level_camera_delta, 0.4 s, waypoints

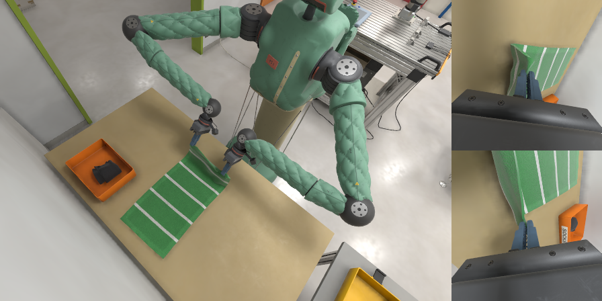R -60 999 620, -40 80 -46, -53 -61 -59, 4. L 99 1010 472, -40 80 -45, -53 -60 -60, 4. Base. Camera 1924, 9 86 50, 99 -10 0

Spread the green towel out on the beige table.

R533549536496500504502 L531546535496500504496
